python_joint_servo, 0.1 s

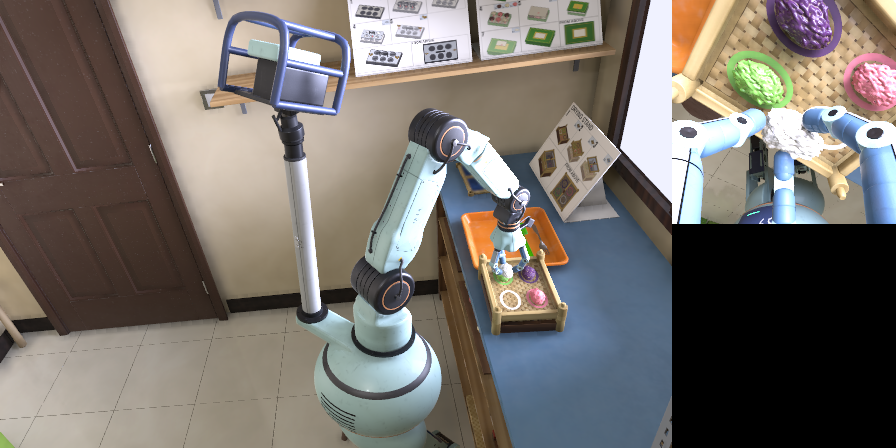R joints 18 19 120 4 35 113, 388 -127 135, 1 0 -100, -70 -71 -1, 35, tips 0 -25 146, 22 13 146, -23 13 146. Torso joints 296. Base. Camera -710 -619 1181, 55 60 -58, 66 -74 -14
arm.servo_j([0.314, 0.327, 2.093, 0.074, 0.603, 1.972])
arm.gripper.move(0.035)
arm.move_thumb(0.000, -0.025, 0.146)
arm.move_index(0.022, 0.013, 0.146)
arm.move_middle(-0.023, 0.013, 0.146)
torso.move(0.296)
base.move(0.000, 0.000, 0.000)

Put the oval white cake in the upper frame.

arm.servo_j([0.402, 0.313, 2.162, 0.089, 0.559, 1.863])
arm.gripper.move(0.020)
arm.move_thumb(0.000, -0.023, 0.145)
arm.move_index(0.018, 0.011, 0.145)
arm.move_middle(-0.020, 0.011, 0.145)
